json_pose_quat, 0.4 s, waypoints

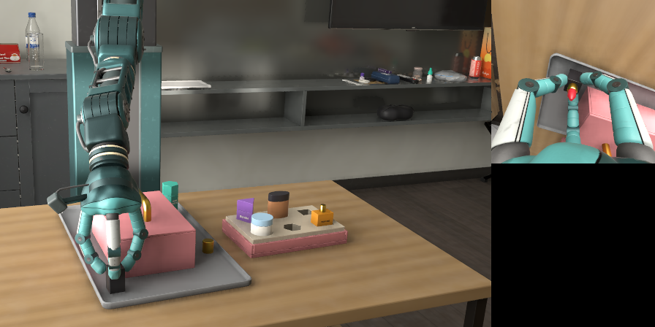R 675 -164 47, 10 1 -99, -98 15 -10, 24, tips 0 -19 152, 19 11 152, -18 11 152. Base. Camera 1623 -352 514, -88 38 -29, 38 92 5
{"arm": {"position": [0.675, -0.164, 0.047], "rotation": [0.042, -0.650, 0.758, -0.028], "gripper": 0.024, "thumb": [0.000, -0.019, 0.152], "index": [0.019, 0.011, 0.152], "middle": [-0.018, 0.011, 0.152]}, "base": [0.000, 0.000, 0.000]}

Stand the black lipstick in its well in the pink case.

{"arm": {"position": [0.675, -0.164, 0.076], "gripper": 0.010, "thumb": [0.000, -0.010, 0.148], "index": [0.005, 0.003, 0.146], "middle": [-0.006, 0.003, 0.146]}}
